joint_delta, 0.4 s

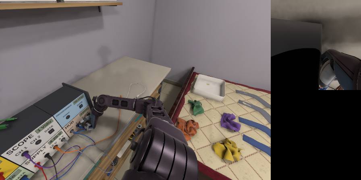R joints 16 58 -22 87 102 -61 128, 495 -266 842, 59 80 -11, -21 2 -98, 0, tips 10 30 90, 16 46 92, 6 38 53, -9 36 47, -18 35 43. Torso joints 642. Base. Head -66 39. Camera 81 -82 1374, 31 -71 -63, -92 -40 0

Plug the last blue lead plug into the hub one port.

R520489493484494492499500t508518489i504481484m500500500r500500500l501499501 B500500500
